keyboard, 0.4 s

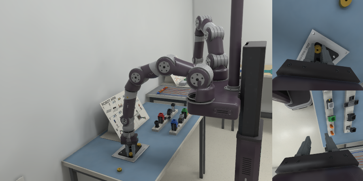R 418 508 1599, 0 100 -1, -85 0 53, 48. L -90 735 1164, 1 100 -1, -99 1 17, 23. Base. Camera 762, -2 29 96, 100 8 0

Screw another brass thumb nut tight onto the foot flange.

L> e48 x16
